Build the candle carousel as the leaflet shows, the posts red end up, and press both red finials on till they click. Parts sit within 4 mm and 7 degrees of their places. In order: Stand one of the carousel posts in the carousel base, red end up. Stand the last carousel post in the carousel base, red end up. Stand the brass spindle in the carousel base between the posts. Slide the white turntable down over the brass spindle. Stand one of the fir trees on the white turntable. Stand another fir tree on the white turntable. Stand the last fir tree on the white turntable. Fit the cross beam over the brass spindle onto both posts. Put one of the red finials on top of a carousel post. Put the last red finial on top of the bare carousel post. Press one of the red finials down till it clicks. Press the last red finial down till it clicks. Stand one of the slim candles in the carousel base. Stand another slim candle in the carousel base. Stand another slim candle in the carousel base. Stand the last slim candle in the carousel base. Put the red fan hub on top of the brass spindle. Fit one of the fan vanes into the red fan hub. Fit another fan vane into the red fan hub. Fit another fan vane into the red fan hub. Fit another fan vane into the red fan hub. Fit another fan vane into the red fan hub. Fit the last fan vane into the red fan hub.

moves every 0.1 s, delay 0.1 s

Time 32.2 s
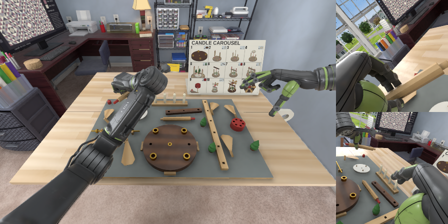C541 R569562343445583497440463571096t515488623i524605624m506606625r490540566l479539560e631553259 L456582376469591528577542451014t515472625i524442625m506442626r490457556l478458551e447592303 E500542

L484525498495486490500e517505495
L485526497495486490500e516503496
L485526497494486490500e514500498
L485526497494486490500e511498500
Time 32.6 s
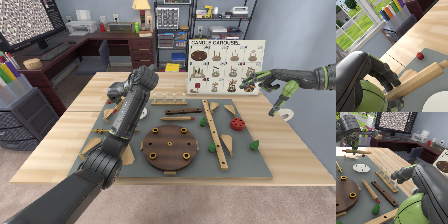C541 R569562343445583497440463571096t515488623i524605624m506606625r490540566l479539560e631553259 L450594375479597515591525467014t515472625i524442625m506442626r490457556l478458551e454594301 E500542

L485525497494486491500e507496501
L486524497495487491500e505495502
L487521497496489492500
L491519497497493495500
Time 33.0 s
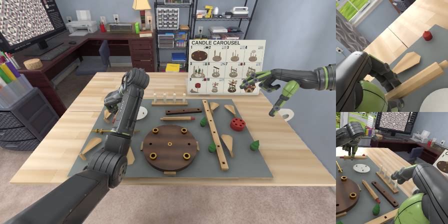C541 R569562343445583497440463571096t515488623i524605624m506606625r490540566l479539560e631553259 L444605374492600503599508486014t515472625i524442625m506442626r490457556l478458551e457593301 E500542

L495516498499496497500e494501501
L497509499e494501501
L498502499
L499499499500500500500
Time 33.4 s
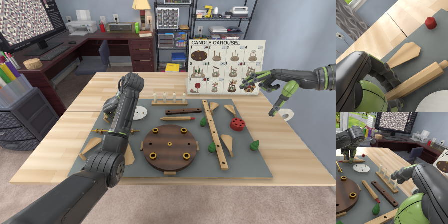C541 R569562343445583497440463571096t515488623i524605624m506606625r490540566l479539560e631553259 L442613373497600500600502493014t515472625i524442625m506442626r490457556l478458551e456593301 E500542

hold
L499499499
L499502499500500499500
L499504499500500498500e496501500
hold
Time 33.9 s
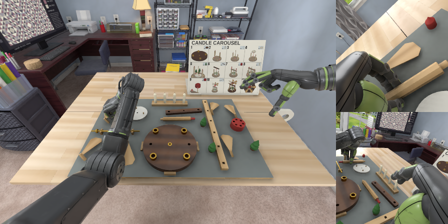C541 R569562343445583497440463571096t515488623i524605624m506606625r490540566l479539560e631553259 L442613373498600499600502493014t515472625i524442625m506442626r490457556l478458551e455593301 E500542

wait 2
Lt501493499i499503499m500504499
Lt501500500i500501500m500501500
Lt500502500i500498500m500498500
Lt500504500i500496500m500496500
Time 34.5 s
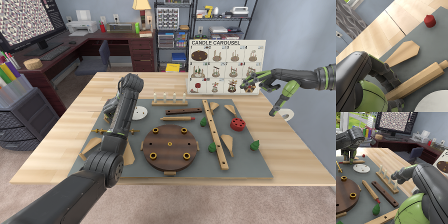C541 R569562343445583497440463571096t515488623i524605624m506606625r490540566l479539560e631553259 L442614373499600499600501493016t516473625i524442625m507442626r490457556l478458551e454593301 E500542

Lt500508499i501488500m500486499r500501502l500501501
Lt500507499i500489500m500488499r500502504l501503503
Lt500503499m500492499r500501503l501502505
Lt500497500r500501506
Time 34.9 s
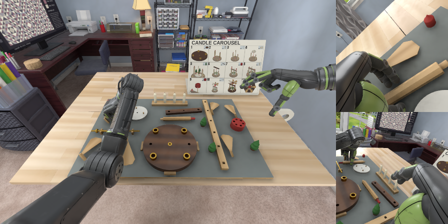C541 R569562343445583497440463571096t515488623i524605624m506606625r490540566l479539560e631553259 L442614373499600499600501493035t515481624i525431625m507430625r490459559l478460553e454593301 E500542

Ll500500502
Lm500501500r500501505l500500503
Lr500500502l500500503
Lr500500502
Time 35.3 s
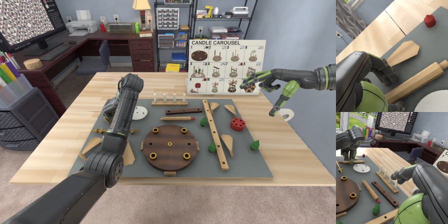C541 R569562343445583497440463571096t515488623i524605624m506606625r490540566l479539560e631553259 L442614373499600499600501493032t516477625i524430625m507430625r490460564l478461557e454593301 E500542

Ll500500502
L499492499e505496501
L499480499e513491503
L499474500501504500500e510491504
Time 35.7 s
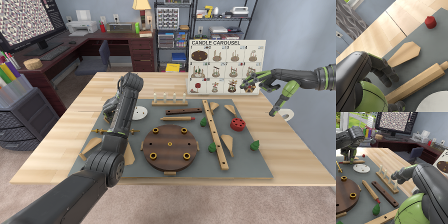C541 R569562343445583497440463571096t515488623i524605624m506606625r490540566l479539560e631553259 L442612373499600499600501493032t516477625i524430625m507430625r490460566l478461559e455593301 E500542

L499477502501511500500e497496503
L499483504501516500500e486501502
L498488505501518500500e480503501
L498490505501518501500e477503501
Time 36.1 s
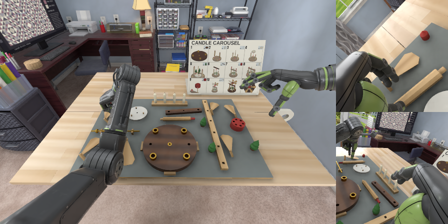C541 R569562343445583497440463571096t515488623i524605624m506606625r490540566l479539560e630553259 L442603375499600501597501475032t516477625i524430625m507430625r490460566l478461559e454592302 E500542

L499490504501518501500e480503500
L500490504501519500500
L500490505501519499500
L499490505501519500500
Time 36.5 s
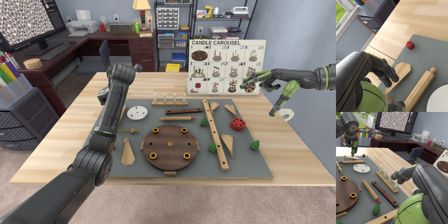C541 R569562343445583497440463571096t515488623i524605624m506606625r490540566l479539560e631553259 L442599377498600502586503449032t516477625i524430625m507430625r490460566l478461559e446593302 E500542

L498491505502519500500
L498491505502518500500
L499491505501518500500
L499490505501518500500
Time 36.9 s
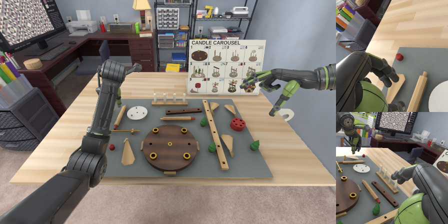C541 R569562343445583497440463571096t515488623i524605624m506606625r490540566l479539560e631553259 L442595380499600505568504427032t516477625i524430625m507430625r490460566l478461559e442594301 E500542

L499490505501519500500e487497500
L499490505502519500500e478495500
L498490505502518500500e472492501
L498490504501518500500e475491501
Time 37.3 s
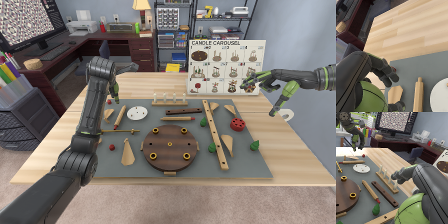C541 R569562343445583497440463571096t515488623i524605624m506606625r490540566l479539560e631553259 L442591383499600506544506410032t515477625i524430625m507430625r490460566l478461559e435593301 E500542

L498490504501519500500
L499490505501519500500
L499490505501518500500
L499492503502518500500
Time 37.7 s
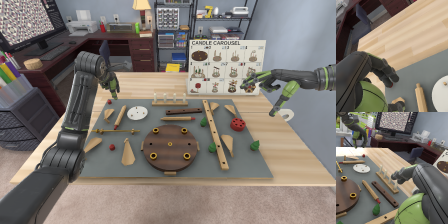C541 R569562343445583497440463571096t515488623i524605624m506606625r490540566l479539560e631553259 L442587386501600507517507402032t515477625i524430625m507430625r490460566l478461559e428589302 E500542

L499495499501519500500
L499499495500519500500
L499503493500518500500
L499507493500518501500
